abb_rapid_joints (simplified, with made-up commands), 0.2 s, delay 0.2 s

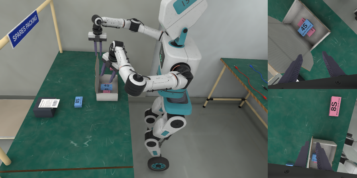R joints 100 19 -85 52 -87 102 -64, 600 -178 241, 0 0 -100, -99 -13 0, 22. L joints 101 35 -87 106 89 -85 -49, 491 97 228, 27 -11 -96, -82 49 -29, 64. Torso joints 361. Base. Camera 337 1004 927, -3 -76 -65, -99 -4 10
T_ROB_R: MoveAbsJ [99.6,19.4,-85.3,52.4,-87.4,101.7,-63.8], v10, fine, tool0;
T_ROB_R: g_MoveTo 22.3;
T_ROB_L: MoveAbsJ [101.5,34.8,-87.3,105.7,88.8,-85.4,-49.1], v10, fine, tool0;
T_ROB_L: g_MoveTo 64.5;
Set_torso [361.2];
Set_base [0.0,0.0,0.0];

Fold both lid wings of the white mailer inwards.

T_ROB_R: MoveAbsJ [99.7,19.3,-85.3,52.3,-87.4,101.8,-63.9], v10, fine, tool0;
T_ROB_L: MoveAbsJ [100.4,38.1,-85.0,89.1,100.3,-89.5,-41.6], v400, fine, tool0;
Set_torso [360.1];
Set_base [0.1,0.0,0.0];
